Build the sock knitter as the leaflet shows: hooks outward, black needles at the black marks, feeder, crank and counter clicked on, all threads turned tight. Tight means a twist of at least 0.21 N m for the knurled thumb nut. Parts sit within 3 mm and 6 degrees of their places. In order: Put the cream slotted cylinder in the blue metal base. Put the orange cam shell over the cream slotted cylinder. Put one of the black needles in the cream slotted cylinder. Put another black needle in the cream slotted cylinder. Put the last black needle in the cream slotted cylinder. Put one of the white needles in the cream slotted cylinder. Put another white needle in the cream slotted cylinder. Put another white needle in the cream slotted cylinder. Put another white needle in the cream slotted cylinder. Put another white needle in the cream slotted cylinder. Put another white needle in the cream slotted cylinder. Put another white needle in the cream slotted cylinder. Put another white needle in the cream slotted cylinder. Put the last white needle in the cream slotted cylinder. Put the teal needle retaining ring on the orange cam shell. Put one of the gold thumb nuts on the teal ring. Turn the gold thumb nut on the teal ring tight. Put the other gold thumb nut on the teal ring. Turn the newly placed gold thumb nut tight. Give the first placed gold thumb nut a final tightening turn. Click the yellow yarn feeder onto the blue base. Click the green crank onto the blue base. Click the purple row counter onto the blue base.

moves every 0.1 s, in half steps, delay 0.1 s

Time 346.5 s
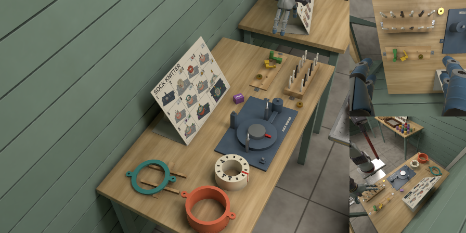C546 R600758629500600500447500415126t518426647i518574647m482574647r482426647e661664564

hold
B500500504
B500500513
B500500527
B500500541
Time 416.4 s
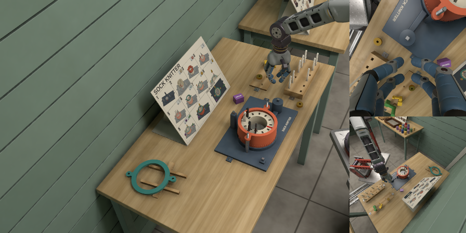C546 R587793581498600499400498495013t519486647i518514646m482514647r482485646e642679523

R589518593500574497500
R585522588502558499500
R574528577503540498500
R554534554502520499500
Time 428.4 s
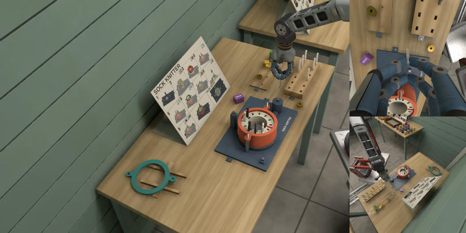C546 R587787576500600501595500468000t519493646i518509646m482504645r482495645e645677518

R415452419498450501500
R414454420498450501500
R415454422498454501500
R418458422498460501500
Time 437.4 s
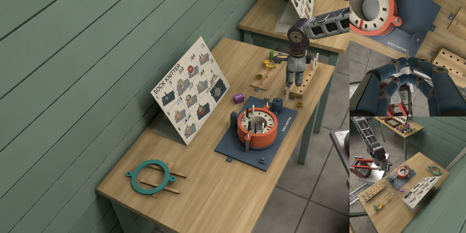C546 R594778551500600501515499599000t519492645i518507645m482505645r482495645e662674501

R432470391498574501500
R433470393498572501500
R434472394498558501500
R436474400497542502500
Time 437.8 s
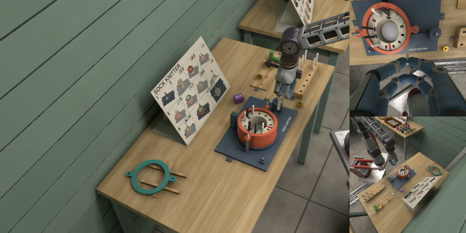C546 R581772529500600501561499579000t519492645i518507645m482505645r482495645e664674500

R447478420497526502500
R462486444
R480494470497504500500
R492498489
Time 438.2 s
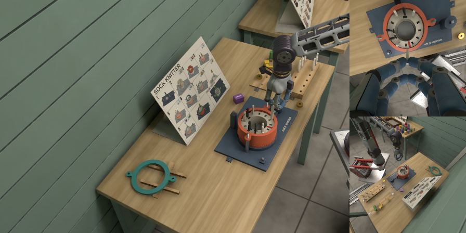C546 R572769514500600500572500569000t519492645i518507645m482505645r482495645e661674500

hold
R500500500
hold
R497512502
R493536510
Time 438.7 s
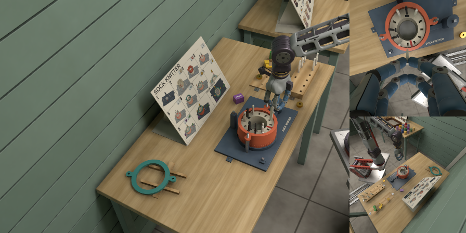C546 R572768513500600500572501569000t519492645i518507645m482505645r482495645e660674500

R491558512
R494566509
R498558504
R498542501
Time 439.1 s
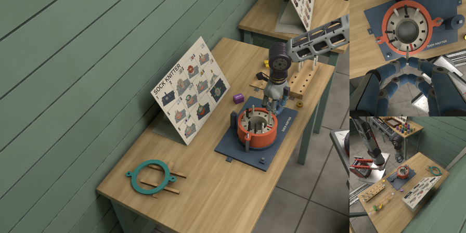C546 R570778515500600499572500569000t519492645i518507645m482505645r482495645e654674501

R500530500
R500528500
R500534500
R500546500
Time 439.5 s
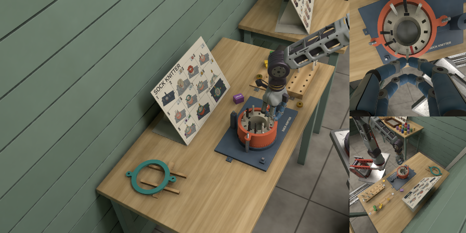C546 R570786515500600499572500569000t519492645i518507645m482505645r482495645e650674502

R500548500
R500538500
R500522500
hold
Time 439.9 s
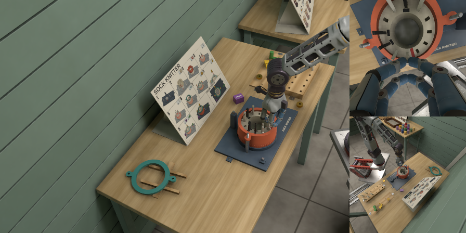C546 R570794515500600500572500569000t519492645i518507645m482505645r482495645e645675503

R500502500
hold
hold
Rt500512494i500483492m500484491r500516491
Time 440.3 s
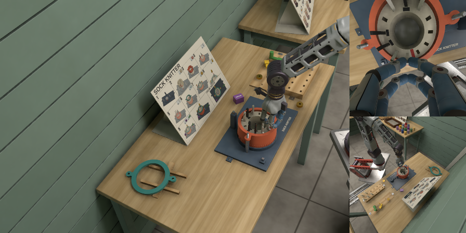C546 R570796515500600500572501569000t519492645i518507645m482505645r482495645e644675503

Rt501500500i500499500m500499500r500501500
Rt500499500i500501500m500501500r500499500
hold
Rt500500499i500500499m500500499r500500499
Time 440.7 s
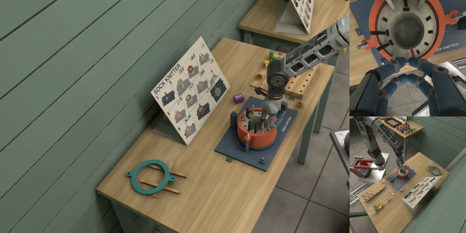C546 R570796515500600500572501569004t519490646i518509646m482507646r482493646e644675503

Rt500499499i500500499m500500499r500500499
Rt500497500i500503500m500502500r500498500
Ri500503500m500502500r500498500
Rm500502500r500498500
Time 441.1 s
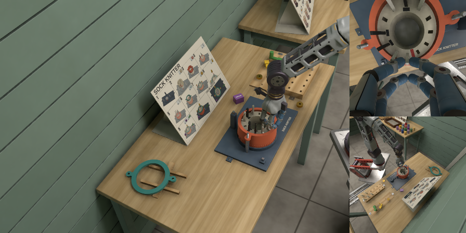C546 R570796515500600500572501569007t519488645i518511646m482508645r482492645e644675503

Ri500502500m500505500r500495500
R500488500i500502501m500505501r500495501
R500468500t500499501
R508460517500498500500m500503501
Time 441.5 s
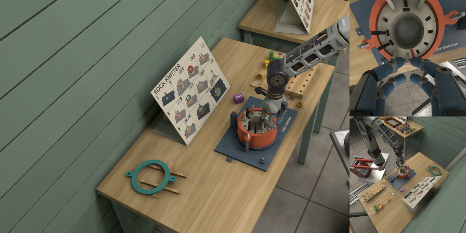C546 R570794515500600500572501569011t519487646i518513646m482512646r482487646e645675503

R521470544502494499500
R535484576503484498500r500499500
R549494601505470496500
R557500615506454495500
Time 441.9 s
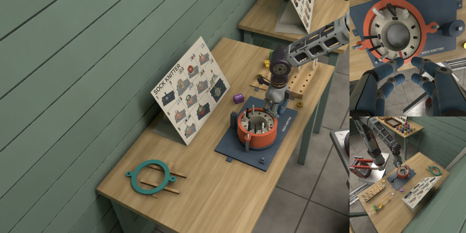C546 R575789526500600501567499574013t519486647i518514647m482514646r482486646e650674503

R561504619508440491500
R559506621510430487500
R558508622510426487500
R559508621509426486500
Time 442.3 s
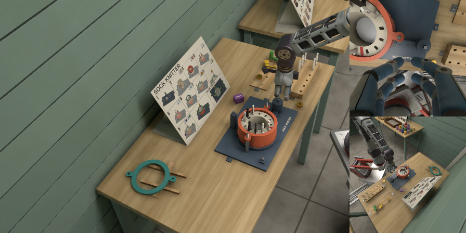C546 R587789550505600507530492595013t519486647i518514647m482514646r482486646e652674506

R559508621508426484500
R559510621508428481500
R558510622508428481500
R558512622507428480500
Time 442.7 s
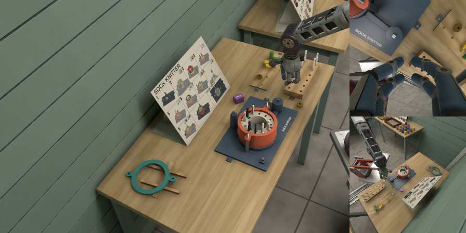C546 R600791578510598516473487595013t519486647i518514647m482514646r482486646e649675514

R559512621506428478500
R559514621505428476500
R558514622502432476500
R557518620503442478500
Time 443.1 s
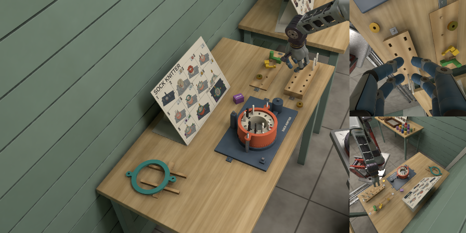C546 R611793600514596524434491574013t519486647i518514647m482514646r482486646e647677521

R556520616502456483500
R547524598502470489500
R533532570502484493500
R518540539
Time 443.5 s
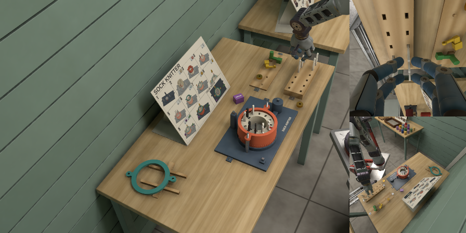C546 R622799623517594528415499553013t519486647i518514647m482514646r482486646e645682537

R507542515
R500534503
hold
R500504500500500500500
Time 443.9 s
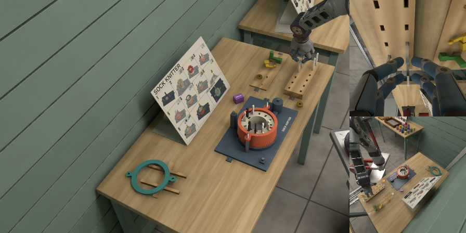C546 R623805625517594529415499552013t519486647i518514647m482514646r482486646e644684542

hold
hold
R501500504
R503500508
R505500506
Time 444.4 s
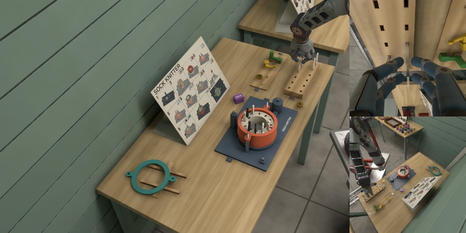C546 R623805625517594529415499552013t519486647i518514647m482514646r482486646e644684542

hold
hold
hold
Rt500504500i500496500m500497500r500503500
Rt500505500i500495500m500495500r500504500
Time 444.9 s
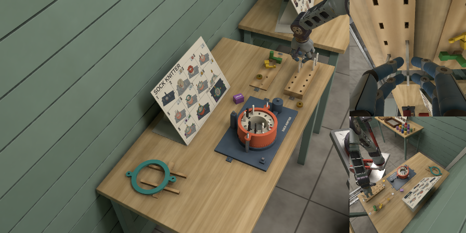C546 R624805626517594529415499552013t519486647i518514647m482514646r482486646e644685542

Rt500505500i500495500
Rt500505500i500495500m500495500r500504500
Rt500501500i500499500m500495500r500504500
Rm500495500r500504500
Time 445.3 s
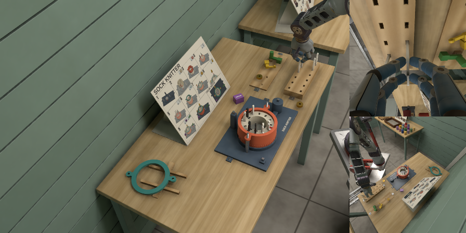C546 R624805626517594529415499552004t519491647i518510647m482508647r482491646e644685542

Rm500496500r500504500
Rt500502499i500497499m500499499r500501500
Rt500511495i500484493m500487493r500513494
Rt500520490i500472485m500475485r500525486
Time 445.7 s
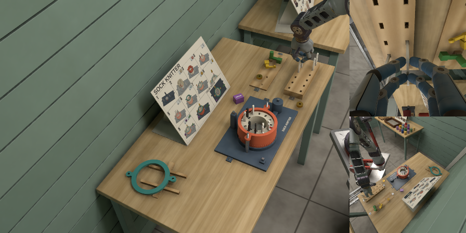C546 R624805626517594529415499552004t519491647i518510647m482506647r482492647e644685542

Rt500525485i500465477m500467478r500532478
Ri500466478m500469479r500531479
R500488500t500524486m500469479
R501466502t500523487
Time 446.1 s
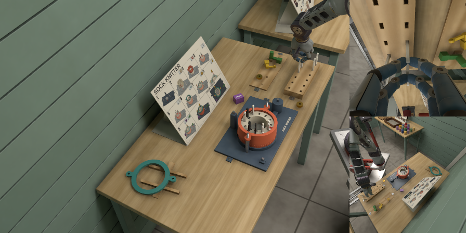C546 R624805626517594529415499552000t519493646i518509646m482504645r482494646e644685542

R495450494
R487448477500502500500
R474452449498508501500
R459456420498516501500
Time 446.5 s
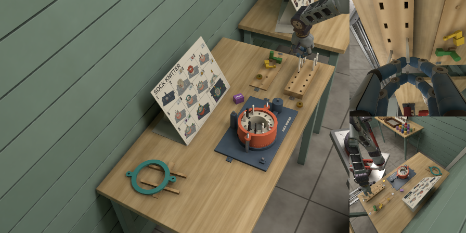C546 R622796623517594529415499553000t519493646i518509646m482504645r482494646e646682537

R447462397497528502500
R441464389495540504500
R439466388494548505500
R441466386494552502500
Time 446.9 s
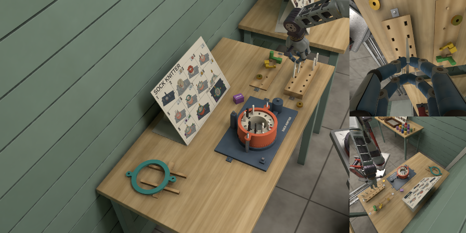C546 R612788602521595523429499570000t519493646i518509646m482504645r482494646e646678525

R440466385494554502500
R438468386496556501500
R440468385496556498500
R440470385498554497500
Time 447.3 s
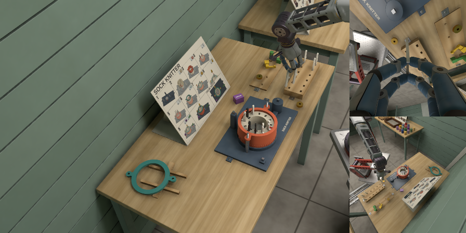C546 R598780575528596510464500593000t519493646i518509646m482504645r482494646e645676515

R438468386498554497500
R438470386498554494500
R438470386498554491500
R440472385498552491500
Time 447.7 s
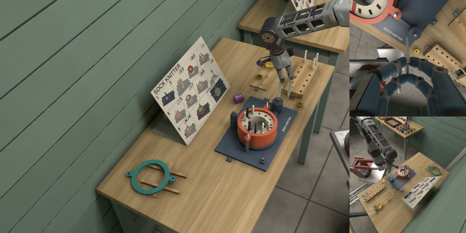C546 R588774555532595500495501600000t519493646i518509646m482504645r482494646e643676512

R438472386500546493500
R439474388500536493500
R448476402500526493500
R460482425
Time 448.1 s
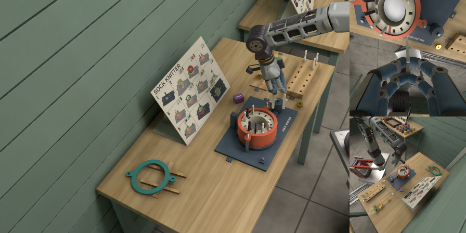C546 R577769532536593491524500597000t519493646i518509646m482504645r482494646e638677509

R475490454497506500500
R489496478498502501500
hold
hold
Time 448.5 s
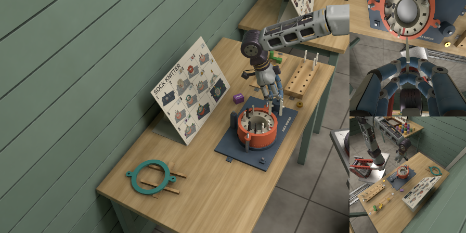C546 R572767523537592490528500596000t519493646i518509646m482504645r482494646e636678507

Ri500465477
R501504502
R504526499502502499500
R508548497502502496500
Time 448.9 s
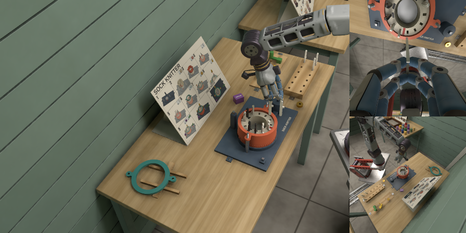C546 R572767523537592489528500596000t519493646i518508646m482504645r482494646e636678507

R508564497502500496500
R504566499
R503552500502500499500
R500536500
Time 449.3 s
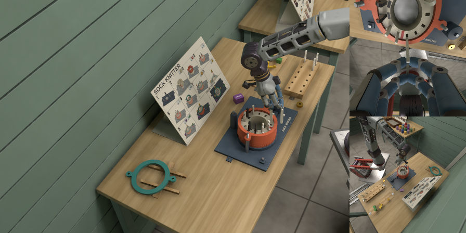C546 R574780523539592490528498596000t519493646i518508646m482504645r482494646e632679508

R500526500
R500530500
R500540500
R500550500
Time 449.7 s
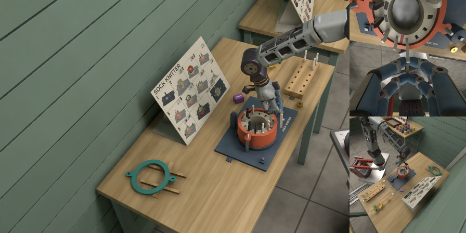C546 R574786523539592491528498596000t519493646i518508646m482504645r482494646e629680509

R500544500
R500530500
R498516501
hold
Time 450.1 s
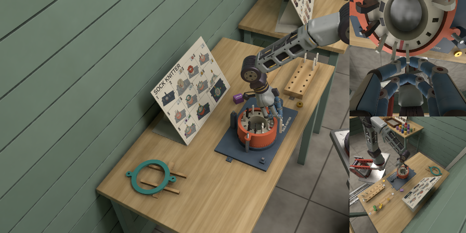C546 R574794523539592491528498596000t519493646i518508646m482504645r482494646e625682510

hold
hold
hold
R500500500
hold
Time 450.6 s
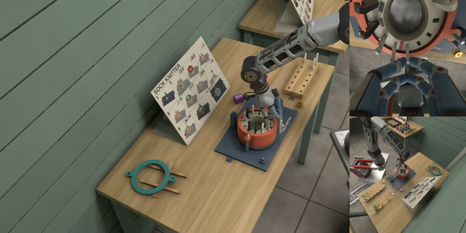C546 R574794523539592491528498596000t518493646i518508646m482504645r482494646e624682510

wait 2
R500500500
hold
Rm500470479r500530479
Rm500471479r500529479
Rt500516492i500474486m500479487r500521487
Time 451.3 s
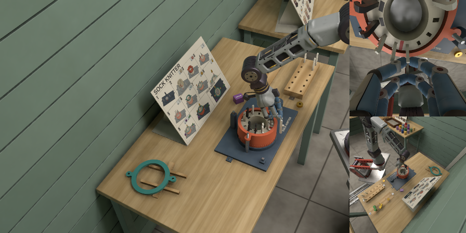C546 R574794523539592491528498596000t519493646i518508646m482504645r482494645e625682510

R498500501t500505498i500492497m500495497r500505497
R496502501t500499500i500501500m500503500r500497500
Rm500504501r500496501
Rt500500499m500504500r500496500
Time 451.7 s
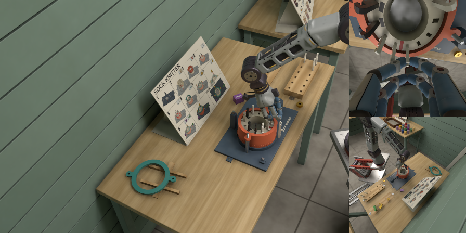C546 R574794523539592491528498596003t519491647i518510647m482506645r482492645e624682510

R500500500t500500499i500500499
Rt500497500i500502500m500503500r500497500
Rt500494500i500505500m500506501r500495501
Rm500506501
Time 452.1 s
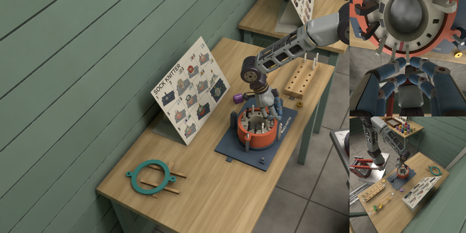C546 R574794523539592491528498596007t519489646i518512647m482510645r482489646e624682510

Ri500502500
R500496500t500496501
R500478500
R504462505t500496501
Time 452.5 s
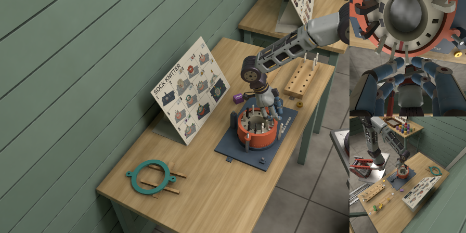C546 R574794523539592491529498596014t518486646i518515647m482515646r482485646e624682510

R519464528501498502500t500500501m500499500
R536480558500494503500t500501500
R557494588496486505500t500502500
R567500605492478509500
